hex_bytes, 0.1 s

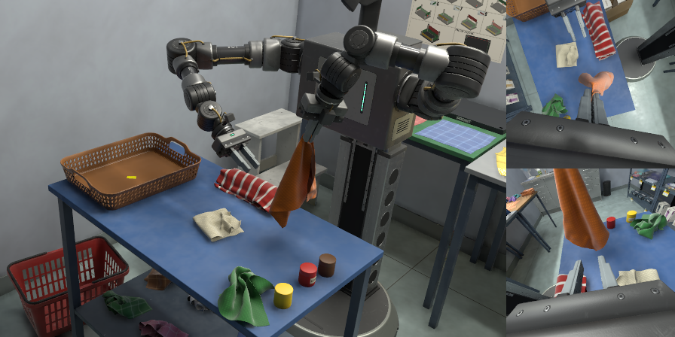R 46 777 1491, 64 47 -60, -68 0 -73, 28. L 188 611 1359, -24 94 23, 94 17 28, 2. Base. Camera 947, 3 47 88, 100 -7 0

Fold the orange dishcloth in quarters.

800800800800800800BE18008008007FE7F98C4FFF800800800
